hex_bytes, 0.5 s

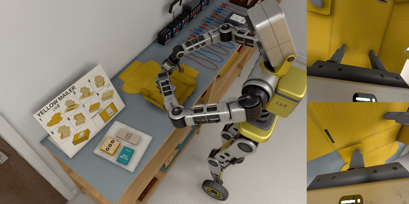R 58 1159 1070, -44 89 -11, -50 -34 -79, 0. L 88 1167 928, 17 96 24, 81 0 -59, 70. Base. Camera 1184, 0 80 60, 100 0 0

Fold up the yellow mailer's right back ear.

7797C94DA89585B804AC38008008008008008005D3800800800
